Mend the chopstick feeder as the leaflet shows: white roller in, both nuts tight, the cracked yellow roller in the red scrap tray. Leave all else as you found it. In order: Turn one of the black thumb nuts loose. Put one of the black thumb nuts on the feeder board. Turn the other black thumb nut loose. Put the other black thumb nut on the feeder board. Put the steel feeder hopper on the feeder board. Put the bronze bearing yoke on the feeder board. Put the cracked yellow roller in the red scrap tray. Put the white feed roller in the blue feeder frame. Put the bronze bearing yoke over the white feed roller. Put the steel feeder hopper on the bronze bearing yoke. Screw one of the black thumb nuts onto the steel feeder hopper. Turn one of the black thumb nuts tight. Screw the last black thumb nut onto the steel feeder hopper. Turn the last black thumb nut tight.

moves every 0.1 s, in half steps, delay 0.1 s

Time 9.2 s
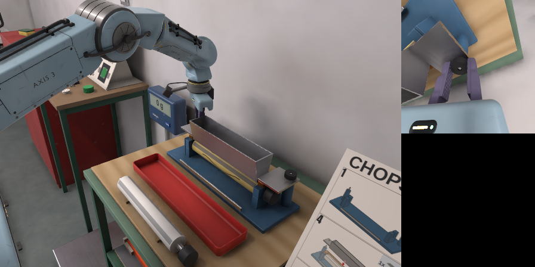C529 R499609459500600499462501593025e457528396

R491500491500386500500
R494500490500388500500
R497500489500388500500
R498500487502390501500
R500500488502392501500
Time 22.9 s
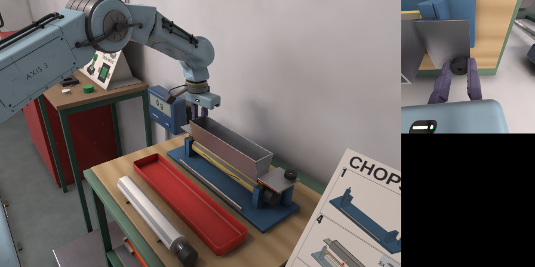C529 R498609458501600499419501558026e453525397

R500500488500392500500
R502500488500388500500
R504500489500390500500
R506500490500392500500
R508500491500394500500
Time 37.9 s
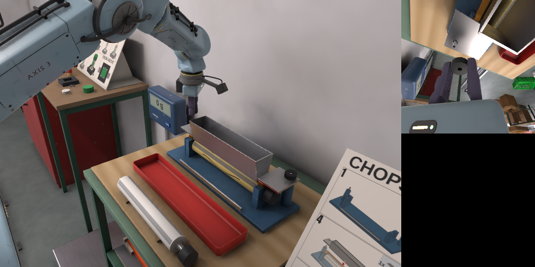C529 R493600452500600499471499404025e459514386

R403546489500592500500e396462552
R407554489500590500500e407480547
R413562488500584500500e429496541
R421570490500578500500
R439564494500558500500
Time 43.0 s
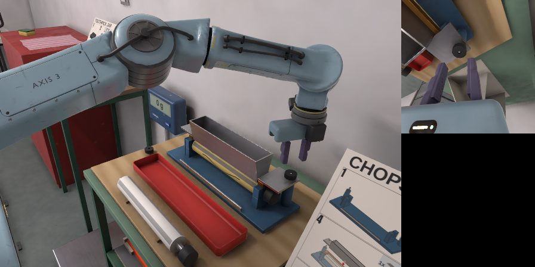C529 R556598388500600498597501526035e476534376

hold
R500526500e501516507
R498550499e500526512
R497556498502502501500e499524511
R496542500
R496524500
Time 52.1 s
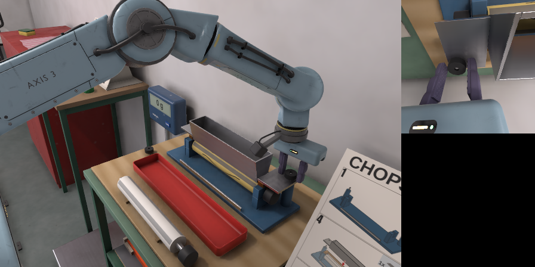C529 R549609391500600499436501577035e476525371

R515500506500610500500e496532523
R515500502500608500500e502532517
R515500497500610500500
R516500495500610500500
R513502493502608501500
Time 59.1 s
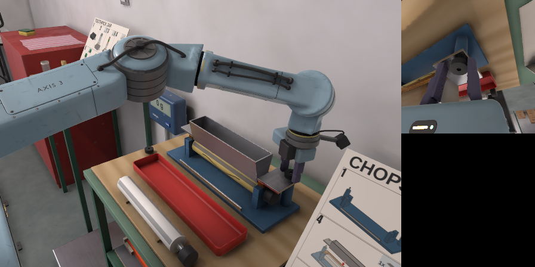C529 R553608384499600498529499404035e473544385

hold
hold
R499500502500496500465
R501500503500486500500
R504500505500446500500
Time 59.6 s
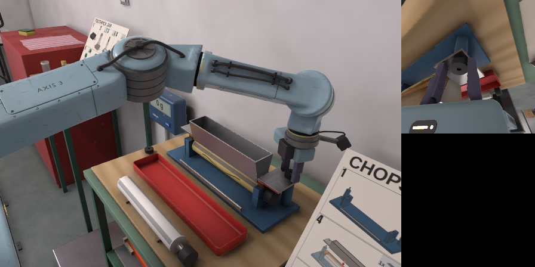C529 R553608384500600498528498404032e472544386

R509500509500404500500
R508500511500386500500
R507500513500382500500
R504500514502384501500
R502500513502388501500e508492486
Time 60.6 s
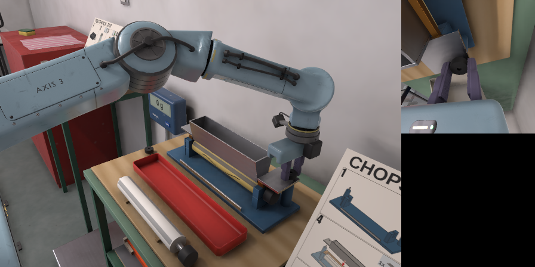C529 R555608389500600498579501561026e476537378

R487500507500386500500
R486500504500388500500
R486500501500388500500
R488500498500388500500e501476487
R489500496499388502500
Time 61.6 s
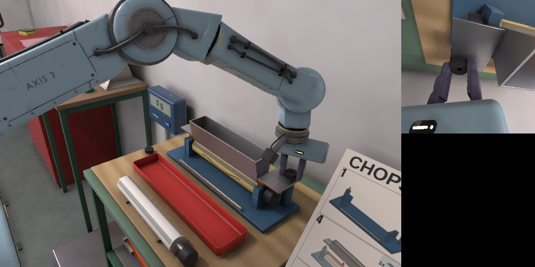C529 R549608388500600499407500537026e477524368

R498500495500446500500
R501500498500482500500
hold
hold
R497500501500500500510
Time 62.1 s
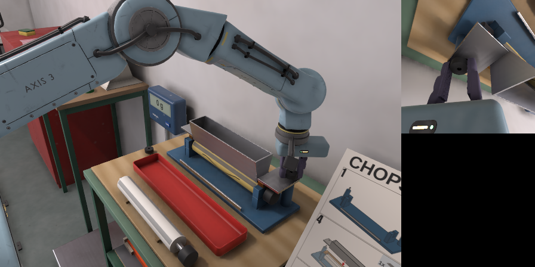C529 R549608387500600499400500503026e479522364

R495500502500508500509
R496500507500546500500
R499500513500588500500
R505502516500608500500
R508500514500612500500e493526537
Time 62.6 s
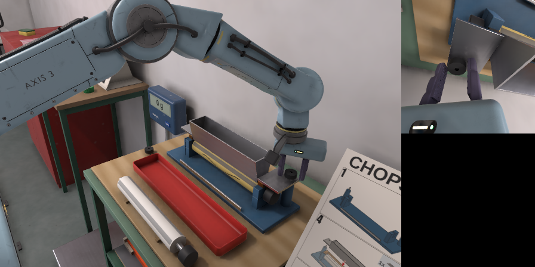C529 R548608389500600499411500545035e477522367

R513500510500612500500e493530533
R513500510500610500500e497530526
R516500504500610500500e501532519
R515500502500612500500e505532516
R515502497500612500500e504532514
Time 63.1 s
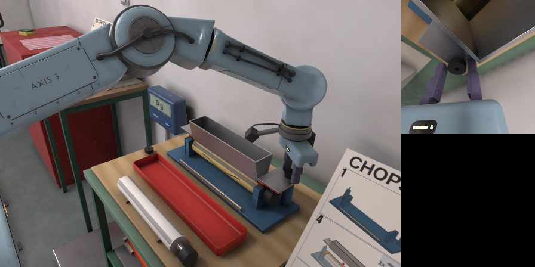C529 R552608391500600499495501600035e476530375

R516500495500610500500
R514502492502610501500
R512500491502610501500
R510500487500610500500
R508500486500612500500
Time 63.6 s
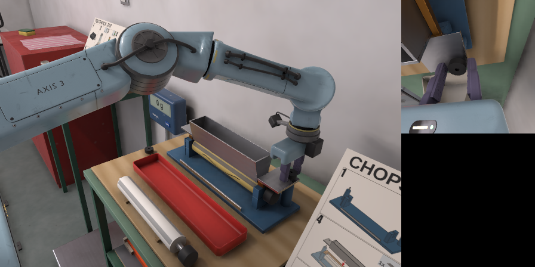C529 R555608390500600499584501554035e477537377

R503502483500612500500
R501500482500610500500
R497500485500612500500e490514517
R493500484500612500500e490514522
R488500489502612501500e485510523
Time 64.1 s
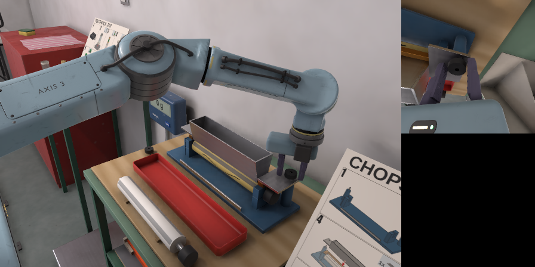C529 R556608385500600498588499453035e476541380

R487500495500602500500
R491502500500564500500
hold
R498500499500504500500
hold
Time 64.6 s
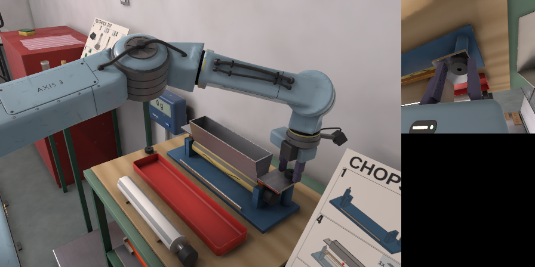C529 R553608384500600499547499412035e473543384

hold
R500500500500494500465
R501500503500484500500
R504500505500448500500
R507500508500410500500
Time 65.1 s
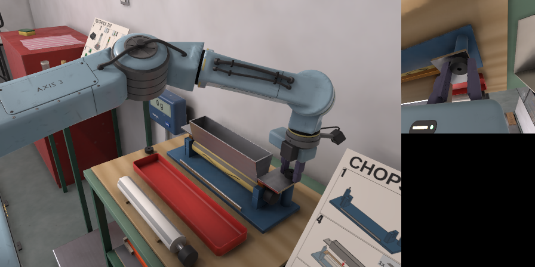C529 R554608384500600498555499417026e473543384

R508500511500394500500
R505500512500390500500
R502500513500388500500
R499500513500390500500
R498500512500390500500e505490491
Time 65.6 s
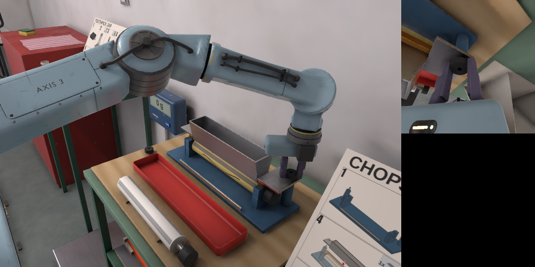C529 R555608387500600498600500502025e476539379

R496500511500390500500e501488494
R491500511500390500500e500480491
R491500509500390500500e501478489
R489500508500390500500e499478490
R488500505500390500500e499476490
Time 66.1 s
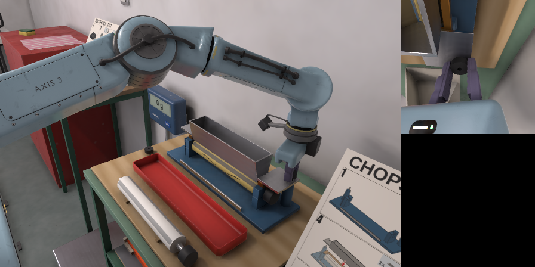C529 R554608390500600498549501587025e476534377

R487500502500392500500
R487500499500390500500
R488500498500388500500
R487500495500390500500
R491500492500390500500
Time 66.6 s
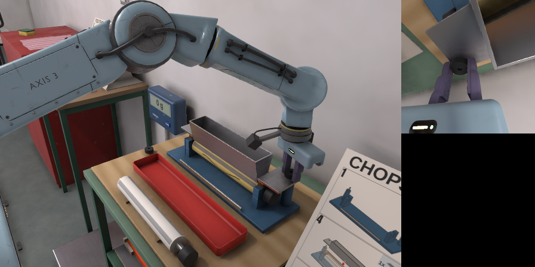C529 R550608390500600499449501586025e477527372

R491500491500390500500
R494500490500390500500
R497500489500398500500
R498500492500436500500
hold
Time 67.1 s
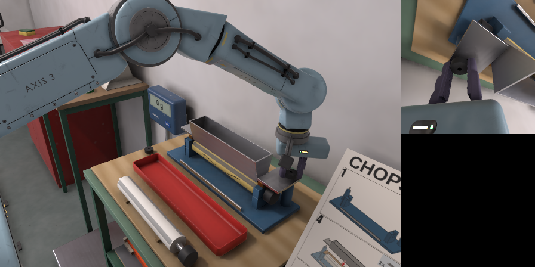C529 R549608388499600499400499507025e479522365

hold
R500500500500500500500
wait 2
R496500500500500500510
R495500502500508500500
R496500507500546500500e488502521
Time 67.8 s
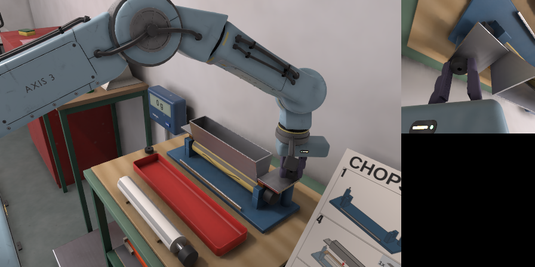C529 R549608387499600499400499503028e479522364

R500500512500588500500
R505500516500606500500
R508500514500608500500
R512500511500610500500
R514500508500610500500
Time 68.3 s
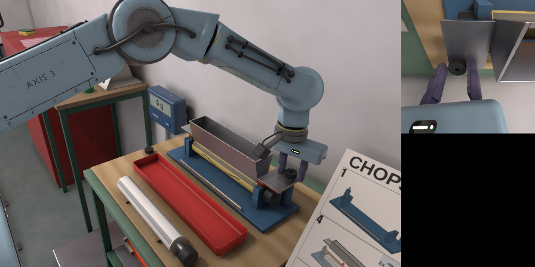C529 R549608390500600499429501570035e476525371

R516500504500610500500
R515502502499608502500
R514500499500608500500
R515500497500610500500
R514500492500608500500e503530511
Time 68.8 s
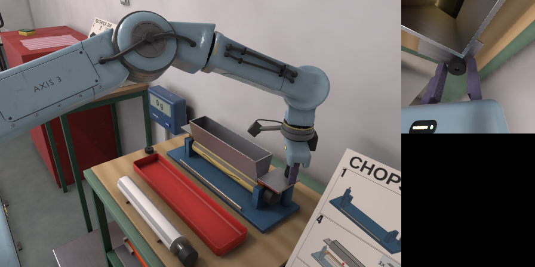C529 R553608391500600498525502597035e476532375

R513502489500608500500e501528510
R509500489500608500500e501520507
R508500486502608501500e500516504
R504502484502610501500
R503500483500610500500
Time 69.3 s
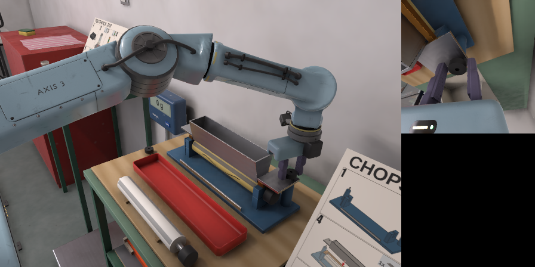C529 R556608389500600498596501529035e477539378

R497500485500610500500
R493500487500610500500
R490500490500608500500
R488500493500600500500e481512526
R490500497500562500500
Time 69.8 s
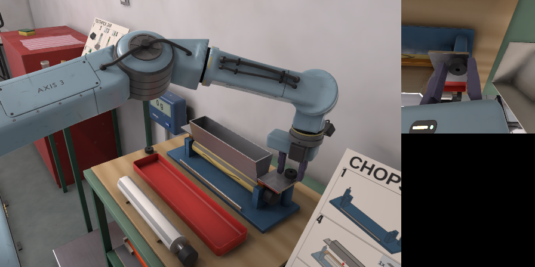C529 R555608385499600498573499432035e475541381

R496502500500522500500
R500500500
hold
R500500500500498500465
R499500502500496500500
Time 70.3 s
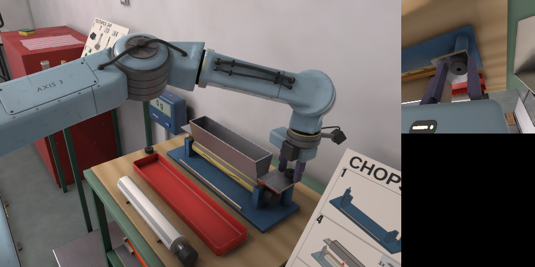C529 R554608384500600499552499414035e473542384

R501500503500486500500
R503500506500448500500
R507500508500412500500
R506500510500394500500
R503500511500390500500
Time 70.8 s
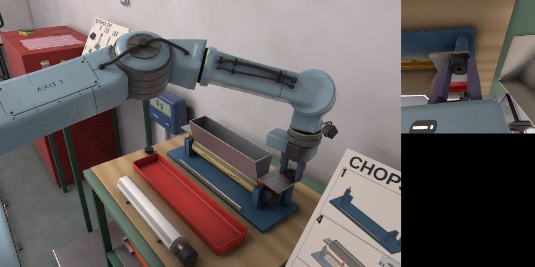C529 R554608385500600499579499439026e474541382

R500500512500390500500
R498500512500390500500
R496500511500390500500
R494500510500392500500e501488494
R492500509500392500500
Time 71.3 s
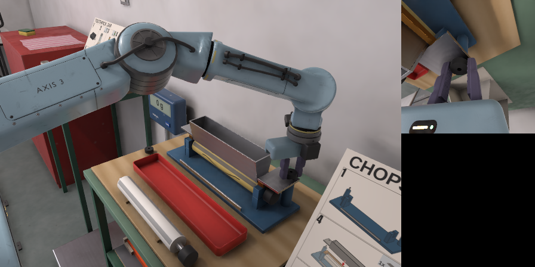C529 R555608388500600498593501536026e477537377

R491500509500392500500
R488500505500390500500
R489500503500392500500
R488500500500392500500
R488500498500392500500
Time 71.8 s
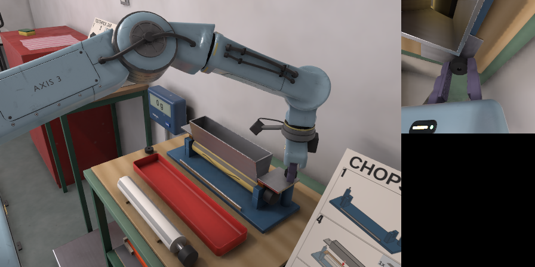C529 R553608390500600498517502598026e477532375

R489500496500392500500
R490500494500392500500
R491500492502392501500e503478479
R494500490502392501500
R495500488500392500500
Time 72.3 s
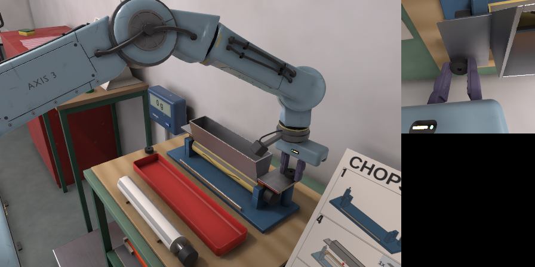C529 R550608389500600498425501566026e477525370

R497500489500400500500
R499500493500436500500
hold
hold
R502500501500500500500
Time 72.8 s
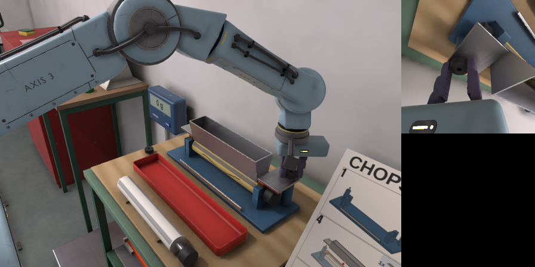C529 R549608387500600498400500503026e479522364

hold
hold
R497500501500500500510
R495500502502508501509
R496500507502548501500
R500500512500588500500
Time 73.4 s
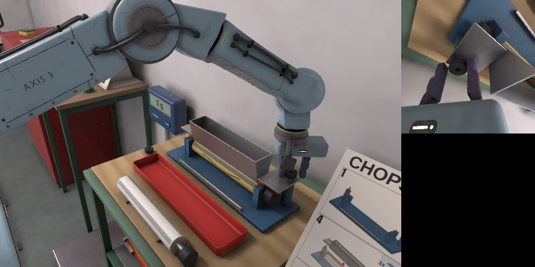C529 R548608387500600499400500510035e478521364

R505500516500606500500
R508500514500610500500
R512500511499612502500
R513500510499612502500
R516500504500612500500e497534526
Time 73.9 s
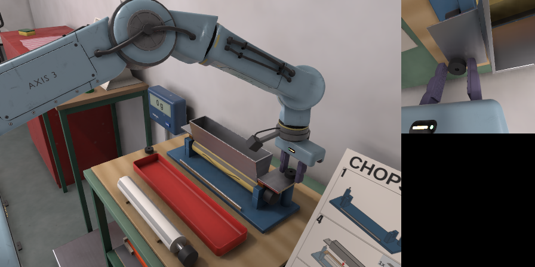C529 R550608391499600499455501589035e476526371

R515500502500612500500
R514502499500610500500
R512502491500610500500
R509500489500586500500
R505498496500542500500
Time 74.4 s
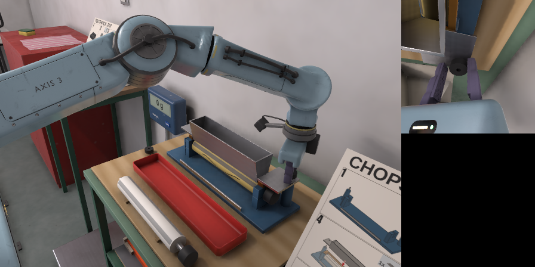C529 R554608390500600498553501585035e476534376

hold
hold
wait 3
R501502498
hold
hold
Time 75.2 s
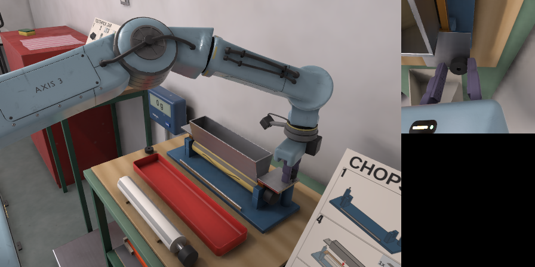C529 R554608390500600498562501579035e477535376

hold
R498498499500496500465
R496498500500484500500
R493500501500448500500
R489500503500408500500
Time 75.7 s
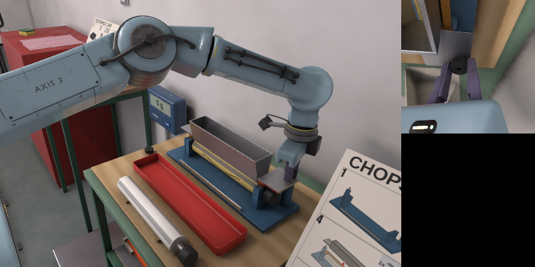C529 R554608390500600498553501585026e476534376

R487500502500390500500
R487500499500384500500
R486500497500384500500
R488500493500386500500e501474482
R489500491500386500500
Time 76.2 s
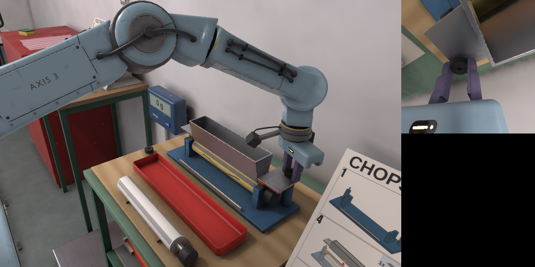C529 R551608390500600499455501589025e477528372

R491500488500388500500
R493496487500388500500
R496492486500392500500
R498492492500432500500
R500496496500476500500
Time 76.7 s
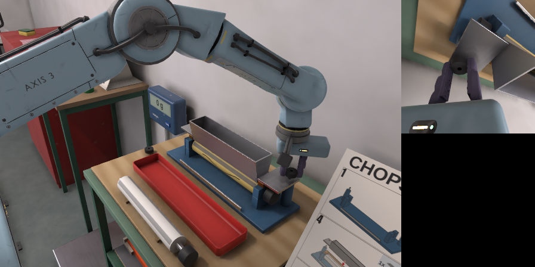C529 R549607388500600499400500510025e478522365

hold
hold
R500484500
R499464497
R499452497
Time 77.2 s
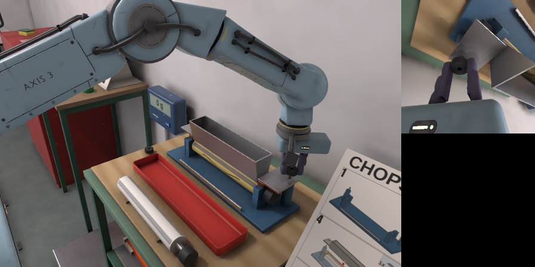C529 R549605387499600499400499506025e478521364

R497452494500496500500
R480466470500482500500
R462482445500466500500
R450508426500456500500
R446532420500450500500e484450455
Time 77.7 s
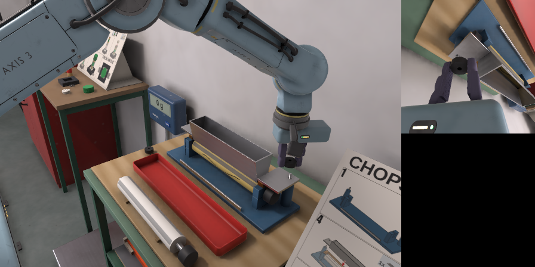C529 R543596379500600499401500488025e474509359

R446548417500450500500e492464452
R448554421500452500500
R449560423500452500500
R451562427500454500500
R456562432500460500500
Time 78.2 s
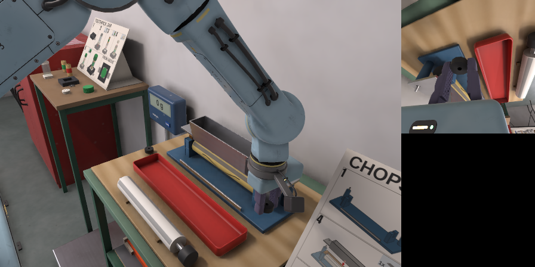C529 R529610357500600499417499445025e473500345

R461560439500466500500
R472550457500474500500
R482538474500484500500
R494520490
hold
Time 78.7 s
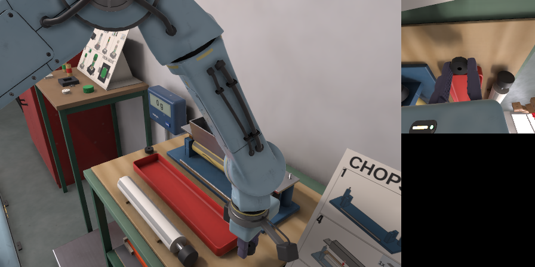C529 R521623346499600500433499426025e477503335

hold
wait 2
R499518502498498499500
R499536502
R499536502
R498526499
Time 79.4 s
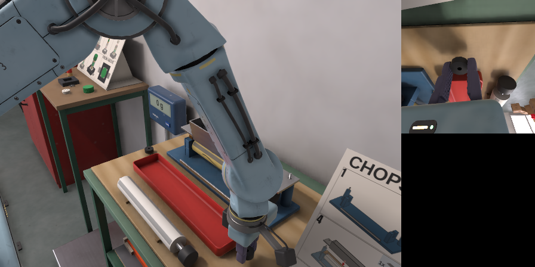C529 R521627346500600499433499425025e479506336

R500514500
R500506500
hold
hold
R499500497499500502510
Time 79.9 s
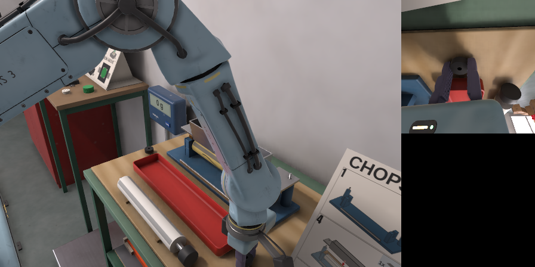C529 R521631346500600499433499425025e481508336

R497496496
R498474499
R498448503499500497500
R493426521496504491500
R492416543492506486500
